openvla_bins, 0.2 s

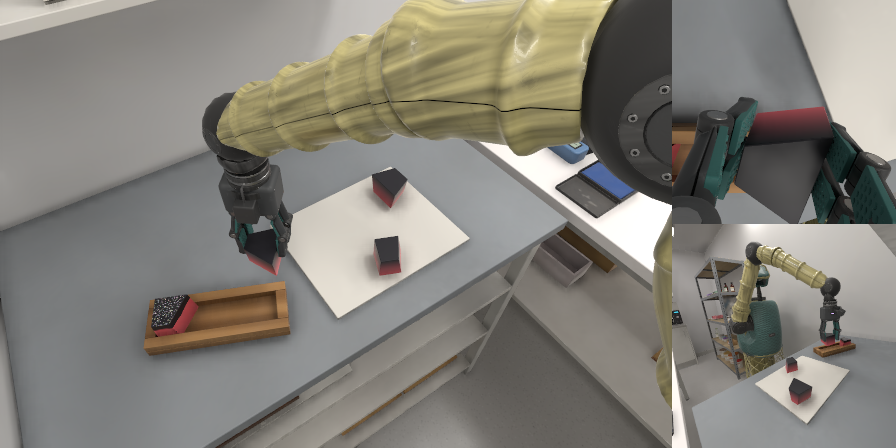R -121 23 740, 3 64 77, 99 8 -10, 53. Camera 1568, -2 -64 -76

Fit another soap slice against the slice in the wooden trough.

116 136 121 129 152 157 99
